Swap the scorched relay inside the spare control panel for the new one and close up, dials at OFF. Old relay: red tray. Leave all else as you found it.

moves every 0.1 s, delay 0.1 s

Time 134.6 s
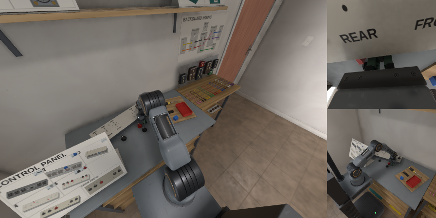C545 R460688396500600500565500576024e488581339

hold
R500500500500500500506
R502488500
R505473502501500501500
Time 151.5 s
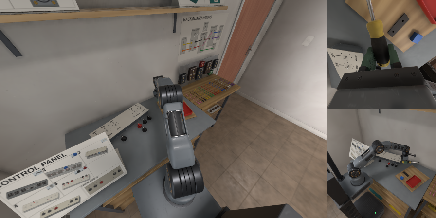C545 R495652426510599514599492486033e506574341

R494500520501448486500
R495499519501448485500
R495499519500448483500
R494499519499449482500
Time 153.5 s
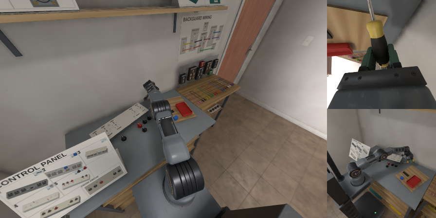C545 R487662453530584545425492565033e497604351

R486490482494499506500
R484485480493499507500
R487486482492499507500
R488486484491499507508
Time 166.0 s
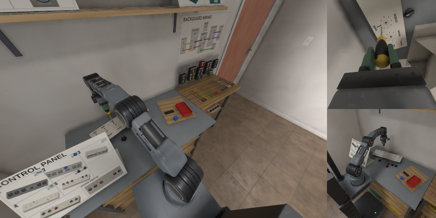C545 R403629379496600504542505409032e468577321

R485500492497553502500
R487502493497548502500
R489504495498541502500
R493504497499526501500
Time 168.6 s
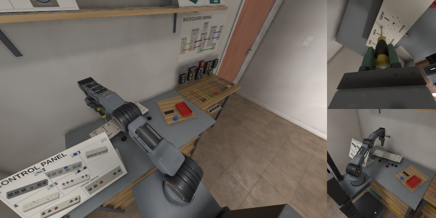C545 R396633377496600501598504519032e463586323

R499503500504438498500
R499503500503438497500
R499503499504439497500
R499503499504438498500
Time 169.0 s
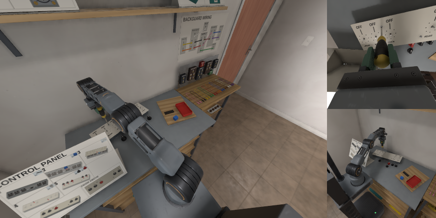C545 R395633376497600502548499588032e463586322

R500503499503438498500
R500503500503438497500
R500503499503438497500
R500503499504438498500
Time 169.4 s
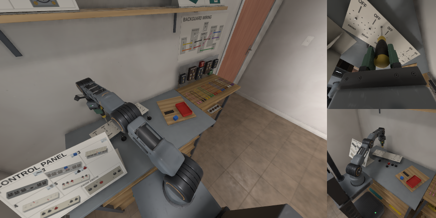C545 R395633376497600504452495588032e463585322

R501503500503438498500
R501503500503438498500
R501503500503438498500
R501503500504438498500
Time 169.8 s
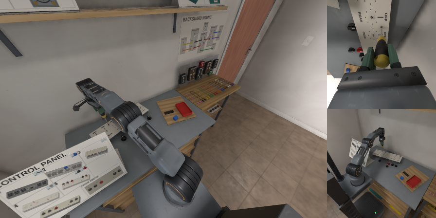C545 R396633376496600504404495529032e464582321

R501503500503438498500
R501503501503443498500
R500503501502463498500
R500503500501485499500
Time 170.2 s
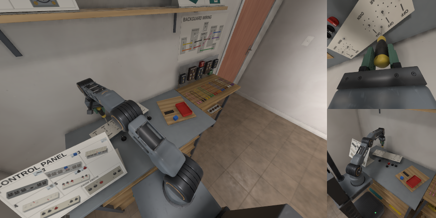C545 R396633376495600504414498449032e465581321

hold
hold
R507493505500508499500
R517485510500518499500
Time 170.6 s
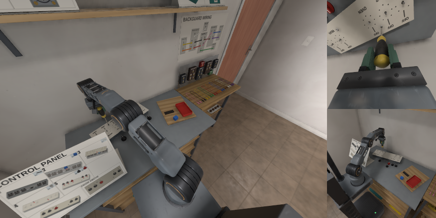C545 R396633376495600505417498444032e465580321

R533484519501533499500
R543492523502544499500
R548498527502550500500
R549498527503551500500
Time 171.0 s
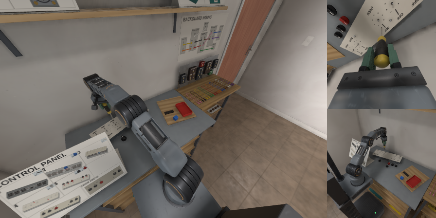C545 R410629383499600508400499492032e474572322

R550497527503551501500
R549498527504550502500
R549499528505551502500
R548499527506551503500
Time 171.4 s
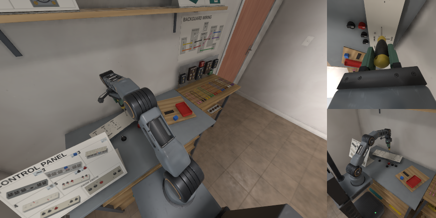C545 R431628395504599512421496561032e483566324

R548499526507550504500
R549499527507550504500
R549499527508551505500
R549500527508551505500
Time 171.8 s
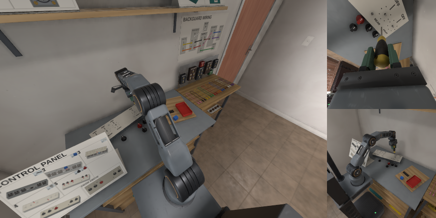C545 R451628406510598517481485597032e490564326

R548500526509549506500
R548499527510549507500
R548499527511550507500
R549499527511549507500
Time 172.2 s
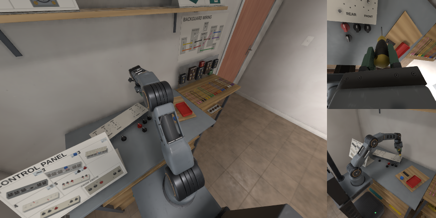C545 R471628417515596522551474582032e497564330

R549500527512549508500
R548502527513548509500
R547505526514548510500
R546510525515548510500
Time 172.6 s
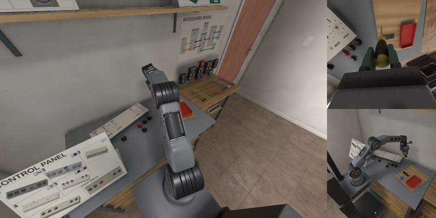C545 R491629429520594526593473524032e504567336

R545515525515548511500
R544519525516547511500
R544522524516547512500
R544523524517547512500
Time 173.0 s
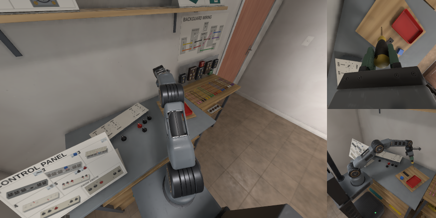C545 R510635439526592531588490454032e510574342

R543523524518546513500
R540524523517542512500
R528524516512529509500
R514524508507515504500
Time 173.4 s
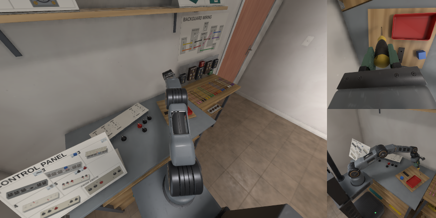C545 R527645448531589534544519412032e516586349

R503515502503505501500
R500506500
hold
hold
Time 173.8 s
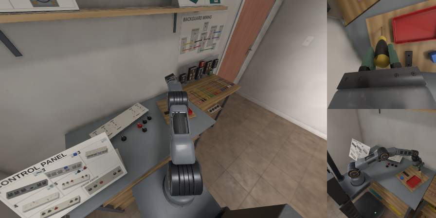C545 R529651450532588535537523410032e517587349

R487507497499499504509
R474515494497498508500
R468521493496498510500
R470525494495497511500
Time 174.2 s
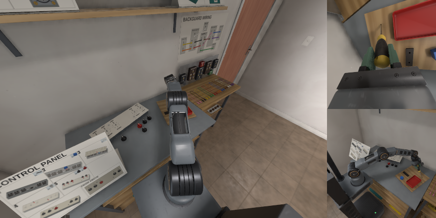C545 R523654448526590534537524410033e515588350

R473527495495497511500
R475527496496497510500
R477529498496498509500
R479530500496498509500
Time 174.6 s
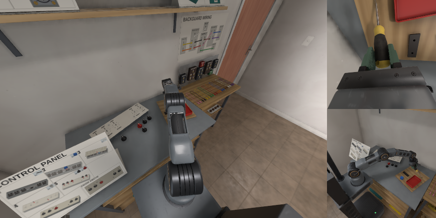C545 R510667446510595528537523410033e513593351

R482531501497498509500
R485532502497498508500
R488533503498498505500
R490531504499499503500
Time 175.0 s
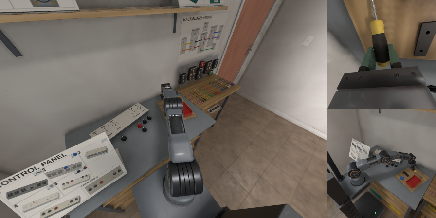C545 R504680447499597524537523410033e512606354

R494520503
R497507501500500501500
hold
hold
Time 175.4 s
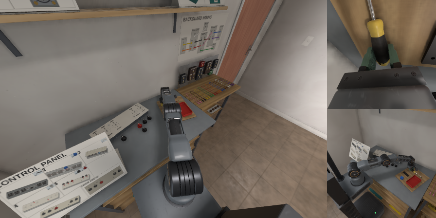C545 R502685448498597524536523410033e512612355

R500501500500500500510
R500501500500500500508
hold
hold
hold
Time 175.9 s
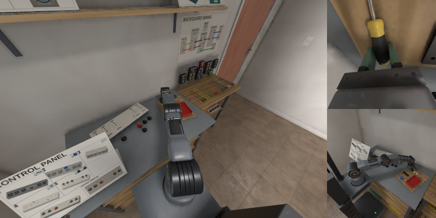C545 R502685448498597524536523410041e512612355

hold
R500498499
R500488497
R499477495
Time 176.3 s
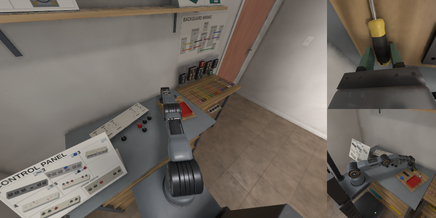C545 R502685447498597524536523410041e512609354

R496472493499502501500
R490475490498505502500
R480483485497510502500
R471490478497515503500
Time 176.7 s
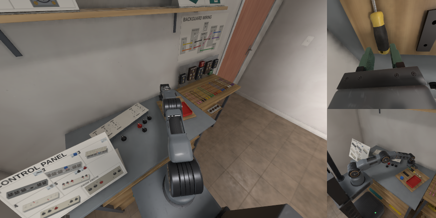C545 R498674443498597522529522407041e509597352

R466496475496517503500
R465496475495518503476
R465496475495518503500
R465495474495518503500
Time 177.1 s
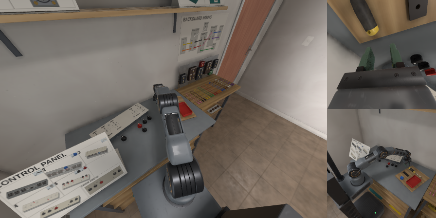C545 R486672434499598518507518402041e503589348

R466495474496517503500
R466496475496518503500
R466496475495518502500
R465496474495518502500
